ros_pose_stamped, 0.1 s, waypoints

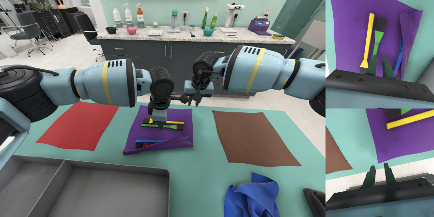R 620 -148 878, 15 -1 -99, 10 99 0, 25. L 503 6 864, 0 -1 -100, -100 8 0, 16. Base. Head 0 46. Camera 211 0 1263, 70 0 -72, 0 -100 0
right_pose: {position: {x: 0.6195, y: -0.1480, z: 0.8779}, orientation: {x: 0.050, y: 0.996, z: -0.002, w: 0.075}}
right_gripper: {position: 0.0250}
left_pose: {position: {x: 0.5032, y: 0.0063, z: 0.8637}, orientation: {x: 0.678, y: -0.735, z: 0.002, w: 0.001}}
left_gripper: {position: 0.0162}
base: {forward: 0.0000, left: 0.0000, turn_left: 0.000}
head: {pan: -0.001, tilt: 0.801}

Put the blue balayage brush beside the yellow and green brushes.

right_pose: {position: {x: 0.6203, y: -0.1484, z: 0.8781}, orientation: {x: 0.053, y: 0.996, z: -0.003, w: 0.075}}
left_pose: {position: {x: 0.4608, y: 0.0178, z: 0.8697}, orientation: {x: 0.668, y: -0.745, z: 0.005, w: 0.000}}
left_gripper: {position: 0.0202}
base: {forward: -0.0003, left: 0.0000, turn_left: 0.000}
head: {pan: -0.006, tilt: 0.800}
